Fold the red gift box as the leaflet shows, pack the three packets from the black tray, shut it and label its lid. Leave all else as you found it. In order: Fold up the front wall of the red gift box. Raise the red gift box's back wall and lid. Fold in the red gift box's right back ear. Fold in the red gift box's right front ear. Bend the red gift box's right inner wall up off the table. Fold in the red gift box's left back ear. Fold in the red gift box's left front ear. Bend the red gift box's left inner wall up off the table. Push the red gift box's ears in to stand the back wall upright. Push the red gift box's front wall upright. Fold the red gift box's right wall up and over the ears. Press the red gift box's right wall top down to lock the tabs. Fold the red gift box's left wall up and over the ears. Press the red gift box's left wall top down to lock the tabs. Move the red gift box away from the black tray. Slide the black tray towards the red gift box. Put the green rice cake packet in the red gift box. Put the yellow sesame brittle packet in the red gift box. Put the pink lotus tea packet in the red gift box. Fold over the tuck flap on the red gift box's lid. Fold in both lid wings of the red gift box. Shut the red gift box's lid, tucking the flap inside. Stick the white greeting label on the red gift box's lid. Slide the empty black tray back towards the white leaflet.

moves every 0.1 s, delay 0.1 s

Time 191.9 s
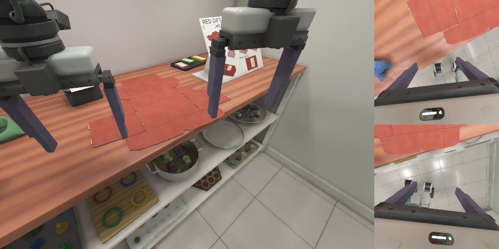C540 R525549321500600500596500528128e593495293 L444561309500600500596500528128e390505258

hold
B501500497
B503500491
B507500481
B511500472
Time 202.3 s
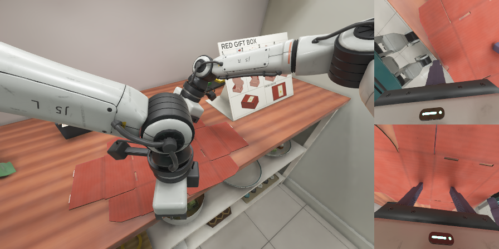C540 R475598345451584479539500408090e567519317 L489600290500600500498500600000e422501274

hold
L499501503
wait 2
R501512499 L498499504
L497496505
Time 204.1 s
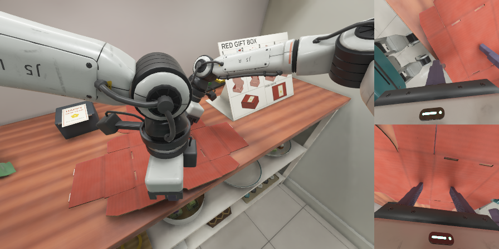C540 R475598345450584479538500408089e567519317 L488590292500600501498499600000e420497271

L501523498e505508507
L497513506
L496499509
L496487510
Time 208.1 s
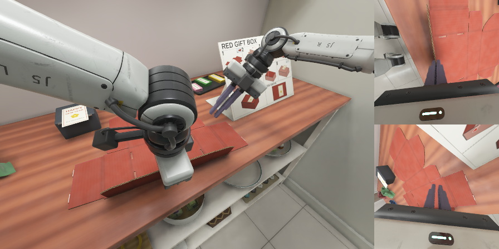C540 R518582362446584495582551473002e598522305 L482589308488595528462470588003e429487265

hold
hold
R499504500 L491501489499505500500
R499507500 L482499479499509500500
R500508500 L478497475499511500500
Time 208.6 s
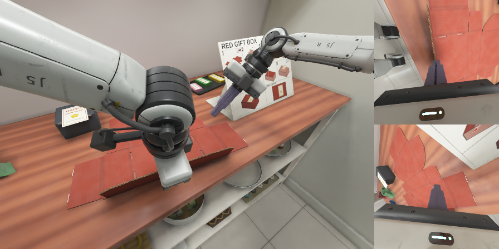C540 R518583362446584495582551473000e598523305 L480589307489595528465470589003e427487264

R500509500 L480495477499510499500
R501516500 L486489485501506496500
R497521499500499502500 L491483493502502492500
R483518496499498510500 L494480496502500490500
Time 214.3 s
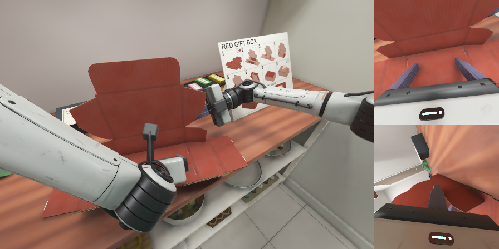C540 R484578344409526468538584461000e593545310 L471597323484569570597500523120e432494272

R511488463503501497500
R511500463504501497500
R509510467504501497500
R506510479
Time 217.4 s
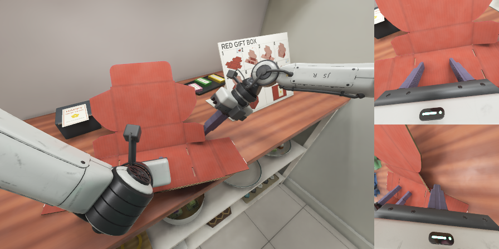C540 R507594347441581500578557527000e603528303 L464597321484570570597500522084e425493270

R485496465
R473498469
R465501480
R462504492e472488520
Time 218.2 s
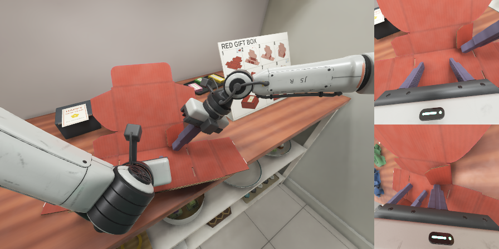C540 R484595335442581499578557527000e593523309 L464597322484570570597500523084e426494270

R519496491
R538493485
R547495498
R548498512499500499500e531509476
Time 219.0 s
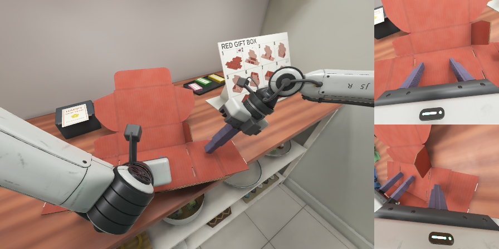C540 R513593329445583497581555521000e612528294 L464597322484570570597500523084e425494270

R529504468492503493500
R524504465492503494500
R516503461492503494500
R507502461492503493500
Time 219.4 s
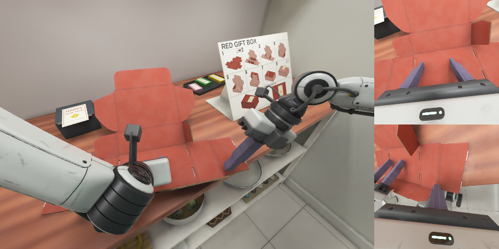C540 R524595313452587490587549511000e621532283 L464597322484570570597500523084e425494270

R488502471492503493500e490487514
R472502485493502494500e476476532
R475501508495501496500e474480532
R483499527e478488524
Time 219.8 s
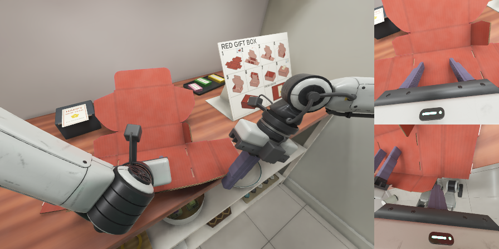C540 R519595303461590483591540503000e617528288 L464597322484570570597500523084e425494270

R485497535e481492520
R481495534e477491521
R471496527e471489524
R462498518e468489524
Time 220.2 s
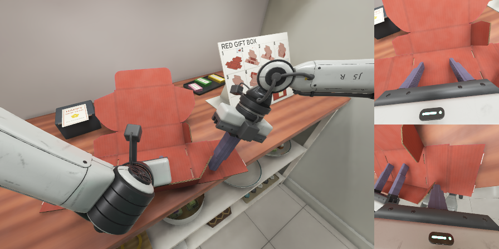C540 R511593317461590482591540503000e607523298 L464597322484570570597500523084e425494270

R460501504e468490521
R463504492e472492516
R470507479e480494510
R478508471e487493505
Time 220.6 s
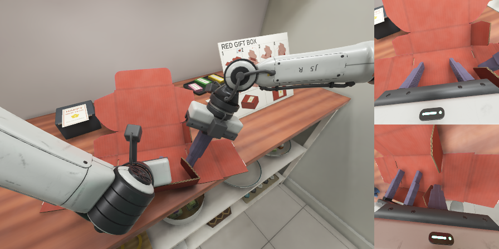C540 R494594316461590482591540503000e593518307 L464597322484570570597500523084e426494270

R489505480e494496502
R499501497
R512497519
R526493533
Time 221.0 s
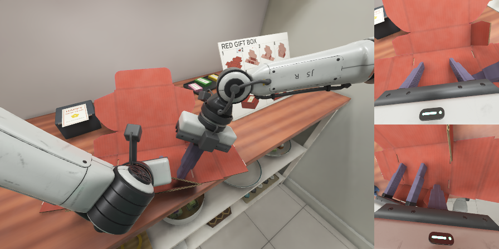C540 R491595310461590483591540503000e589517309 L464597322484570570597500523084e426494270

R540494525
R549498511500501499500e537508476
R548500511502503494500e527501479
R543500518504505488500e512495488
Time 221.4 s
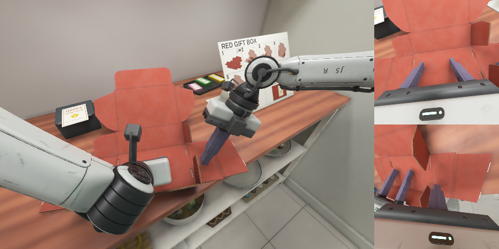C540 R509593320461591483592540502000e602521302 L464597322484570570597500523084e425494270

R540500522504506485500e505492493
R541500523504507485500e503494495
R541500523504507485500e503493495
R540502522505507485500e500493497
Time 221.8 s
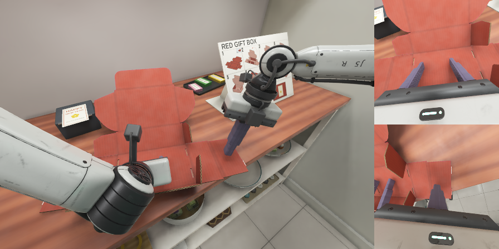C540 R526593327477597491597523496000e606519297 L464597322484570570597500523084e426494270

R535511519505507485500
R529520514504506486500
R515520508502503491500e497507506
R502514503e497509506
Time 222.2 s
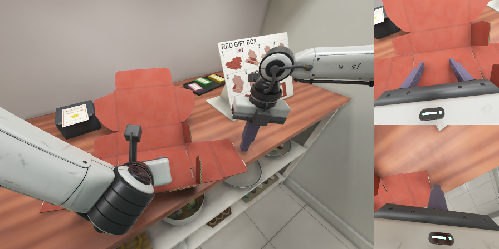C540 R542598336499600499599501486000e606518297 L464597322484570570597500523084e426494270

R496507501
R494503500
R493503499
R493503499
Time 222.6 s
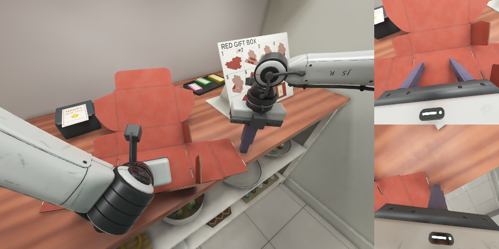C540 R541600336501600500599499486000e605520299 L464597322484570570597500523084e425494270

R494503499
R495503499500500501500
hold
hold
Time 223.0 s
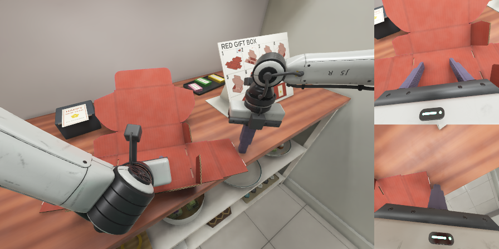C540 R540600336501600501599499485000e604520299 L464597322484570570597500523084e425494270

R494500499
R491497499
R493492500
R495488500
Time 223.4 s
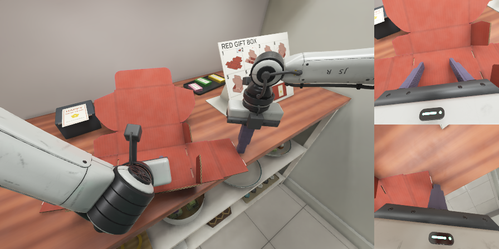C540 R539599335501600500599499486000e603519300 L464597322484570570597500523084e425494270

R493485500
R492484500
R489483499
R486482498
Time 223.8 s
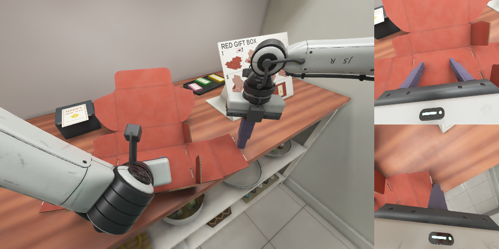C540 R537592335501600500599499486000e602517300 L464597322484570570597500523084e425494270

R482482498
R480484497
R477487496
R478491497e486489505
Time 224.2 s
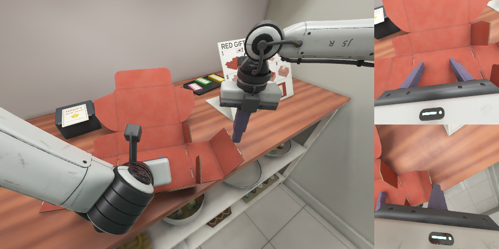C540 R531584334501600500599499486000e598513301 L464597322484570570597500523084e425494270

R495500500
R516507505500499501500
R528515507500494501500
R526517508500492500540
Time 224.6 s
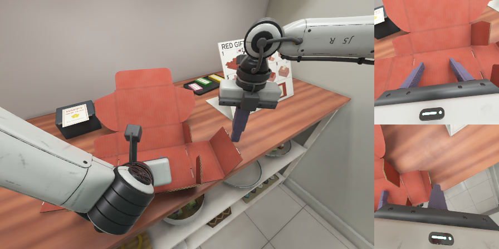C540 R531584334501600500599499486000e598512301 L464597322484570570597500523084e426494270

R501503508499507499540
R474485507498525498540e472482513
R462477507498533497540e460475516
R461477507498534497540e459478514
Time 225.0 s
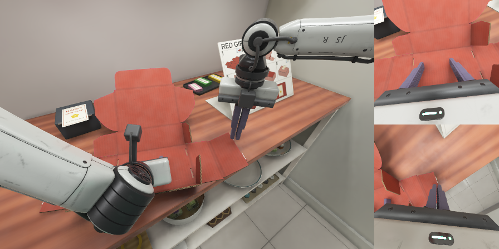C540 R530583337502600498595498469015e597512302 L464597322484570570597500523084e426494270

R461480506498534498540e459481511
R459483503498535499540e460484509
R457489499499535498540e460486507
R456496496499534498540e460490506
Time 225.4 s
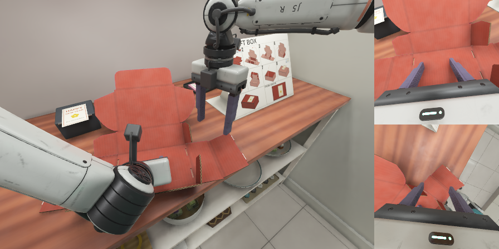C540 R512574338504600494566493425094e578503307 L464597321484570570597500523084e426494270

R459507494498534498524e464495505
R466515493498532499500e471499504
R481515494499520500500
R495510493
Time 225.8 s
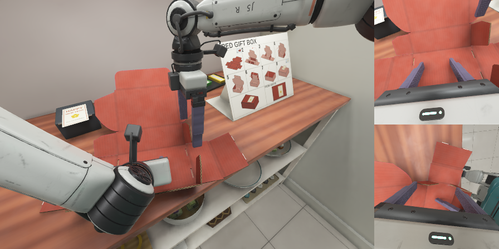C540 R496578335503599490523489403128e562501310 L464597322484570570597500523084e426494270

R501504492
R502499492
R502499491
R502499490
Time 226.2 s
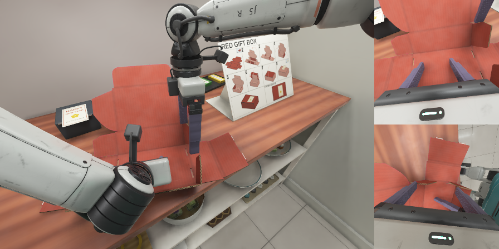C540 R496579331502599490521490403128e563500309 L464597322484570570597500523084e426494270

R502500490
R502501491500500500500
R503504491505500501500
R503507490509500502467
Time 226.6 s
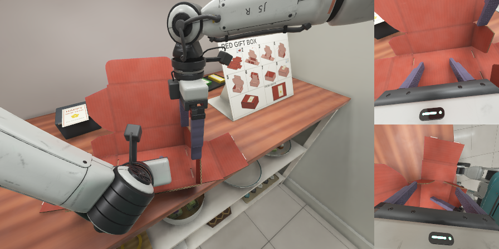C540 R497578327502600492521492403128e565499308 L464597322484570570597500523084e426494270

R502507494507500501500
R500508499502500500460
R499511502500500500460
R499514502500500500460
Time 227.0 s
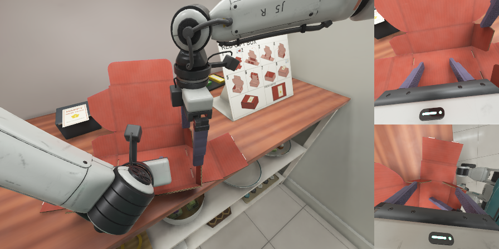C540 R498579324501600500521500402119e569496306 L464597322484570570597500523084e426494271

R500515502500500500460
R500516502499500500460
R500518501499500500460
R500521501498500500460e498504503
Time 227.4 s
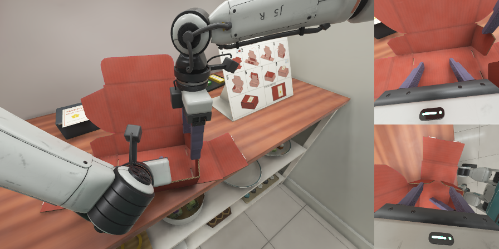C540 R498580325500600502521501402086e568497306 L464597322484570570597500523084e425494271

R500525500
R500528499
R500525500497500500460
R500520502497500500470
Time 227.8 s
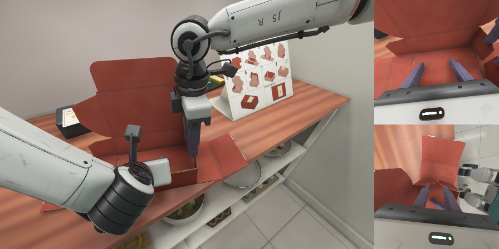C540 R498583325501600502521502402033e568496306 L464597322484570570597500523084e425494271

hold
hold
hold
hold
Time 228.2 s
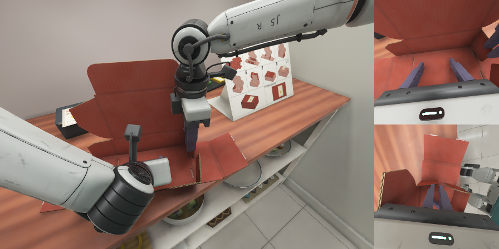C540 R498584326500600504521503402015e568497306 L464597322484570570597500523084e425494271

hold
hold
L490498497492503491500
L480487496487506483460
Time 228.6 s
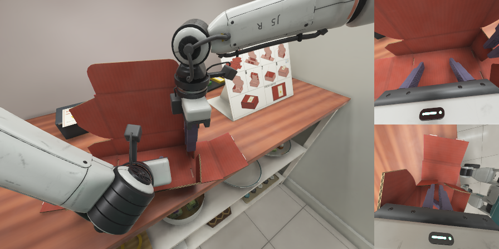C540 R497584326500600504521504402014e567496306 L464597321485571569598499522084e425494271

L468486497488507480460e418494447
L464493496489507480460e422509445
L466499496490507482460e435521452
L469501497491506485460e451525460
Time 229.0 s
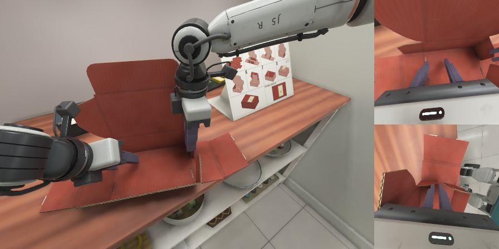C540 R498584326500600503521503402014e568497306 L450593319515582555595473514045e393493250

L471501498492505487460e457535465
L471501498493505486460e458550466
L469502497492506485460e463557468
L467502500493506488479e476549478
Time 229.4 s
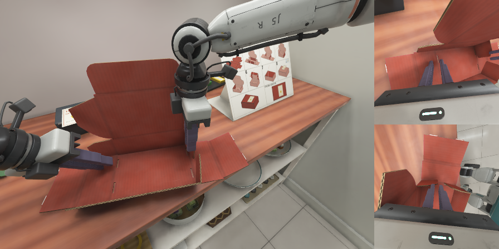C540 R498584326500600503521503402015e568496306 L437593317537582543588454512010e372509233

L465503507495504493500e488533490
L468504517496502497500e497518505
L475504527496502498500e504507520
L483503534496502499500
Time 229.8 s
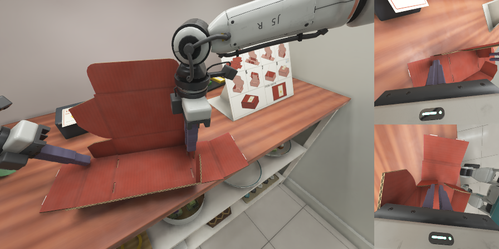C540 R498584326500600503521503402015e568496306 L422594322548581534583446511000e365525228

L490503538496501499500
L504503532497501498500
L522502520497501498500
L527500501498500499500
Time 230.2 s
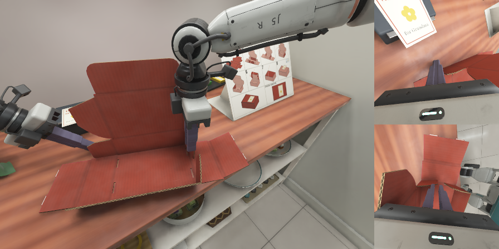C540 R498584326500600503521503402014e568496306 L421595336552581528582444512000e370526243

L518500481e495493488
L510499468500500500500e489493475
L513496466e490494475
L522495471e494494482
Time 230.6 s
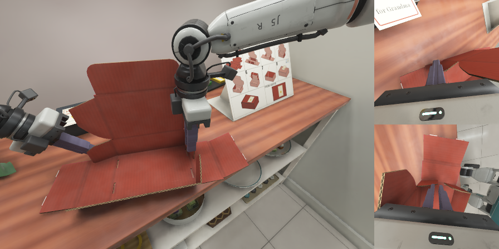C540 R498584326500600503521503402014e568496306 L429594327552581527582444513000e370524241

L533496479e500492495
L539499490e507489510
L540502502e512489521
L535505515e516493529
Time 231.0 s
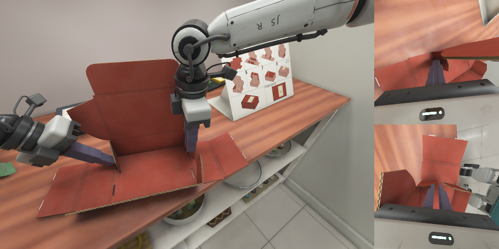C540 R498584326500600503521503402014e568497306 L441593319552581528582444513000e370520238

L527508529
L517507528
L508504515
L494499495
